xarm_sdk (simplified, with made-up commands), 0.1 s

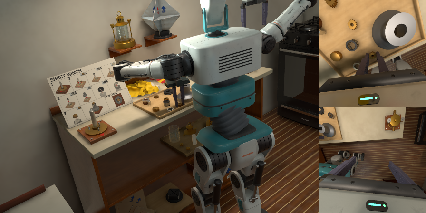R 311 -402 1218, 0 0 -100, 0 -100 0, 128. L 352 87 872, 0 0 -100, -15 -99 0, 27. Base. Camera -1112 752 1648, 84 -31 -44, -40 -90 -13
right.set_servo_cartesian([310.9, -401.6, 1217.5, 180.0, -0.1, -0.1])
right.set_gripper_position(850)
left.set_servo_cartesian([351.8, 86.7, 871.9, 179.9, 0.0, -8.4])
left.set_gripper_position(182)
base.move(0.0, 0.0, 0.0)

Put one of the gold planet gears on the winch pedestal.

left.set_servo_cartesian([351.4, 91.7, 899.2, 179.8, -0.1, -8.4])
left.set_gripper_position(0)
